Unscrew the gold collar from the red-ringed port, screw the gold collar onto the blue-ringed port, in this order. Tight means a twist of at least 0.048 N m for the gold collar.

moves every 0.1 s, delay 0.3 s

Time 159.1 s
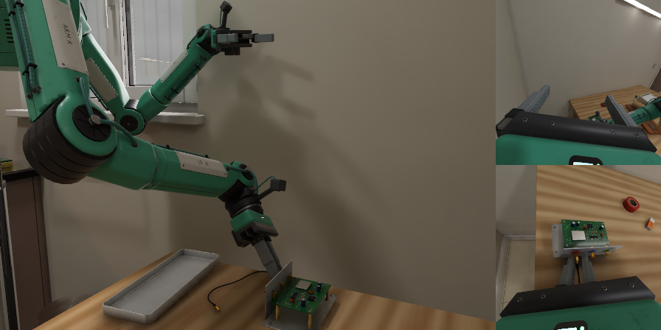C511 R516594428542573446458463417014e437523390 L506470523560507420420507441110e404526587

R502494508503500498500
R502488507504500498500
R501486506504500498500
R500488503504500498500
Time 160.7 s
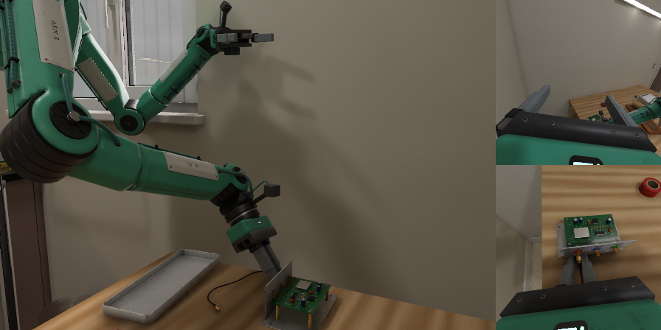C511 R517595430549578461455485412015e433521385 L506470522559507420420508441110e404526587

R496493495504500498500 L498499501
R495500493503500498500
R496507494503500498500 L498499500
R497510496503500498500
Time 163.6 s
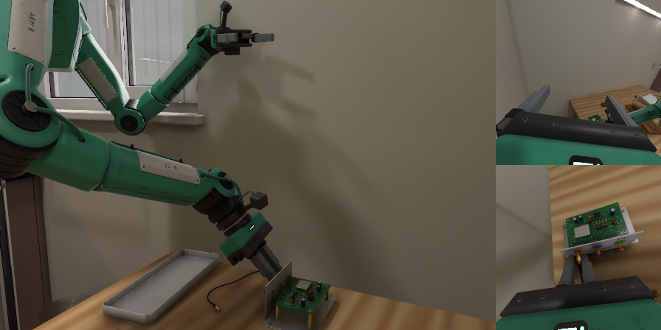C511 R518595431562577487456521413015e423517376 L506470522559507420420507441110e404526587

R496495495505500497500
R496503495505500497500
R497509497504500498500
R500511502504500498500
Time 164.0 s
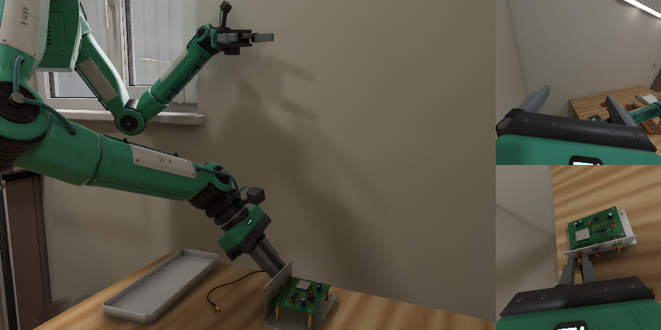C511 R517591430565576492456529415014e421514372 L506470522560507420420507441110e404526587

R500512504504500498500
R501508505504500498500 L499499501
R503500507504500498500
R503492507505500498500 L498499501
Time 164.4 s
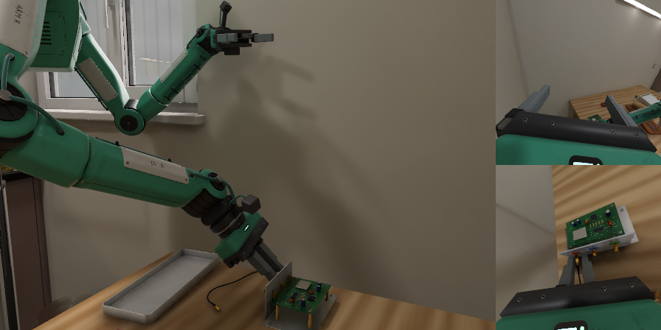C511 R517594430568573497458536417014e418516373 L506470522560507420420507441110e404526587

R500487503505500498500
R498485499504500497500
R497484498504500497500
R497489497505500497500
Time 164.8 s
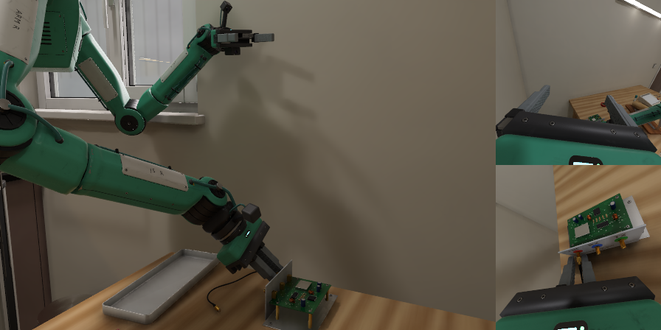C511 R518594431570572502459543420015e417516373 L506470522559507420420507441110e404526587

R496497495505500497500 L498499501
R497505496505500497500
R499510500504500497500
R501510504504500497500
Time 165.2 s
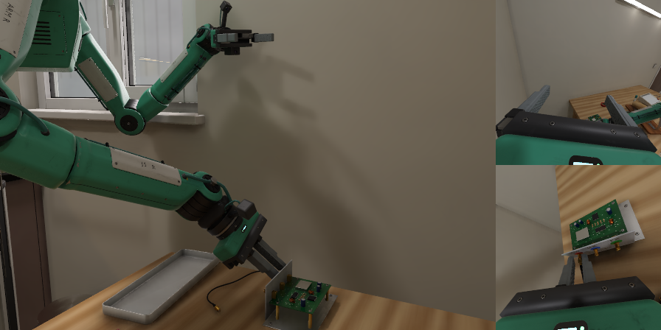C511 R517590430572569507460549423014e414514370 L506470522560507420420508441110e404526587

R502511506504500498500
R501508505503500499500 L498499501
R500504503
R499501500500500500500
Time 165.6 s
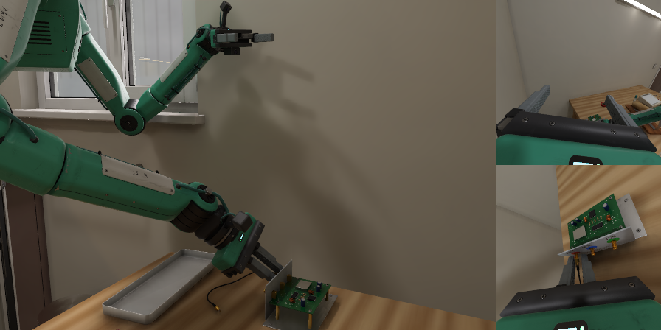C511 R518594430575565511462556426014e410517374 L506470522560507420420507441110e404526587

hold
hold
R498500500500500500500
hold
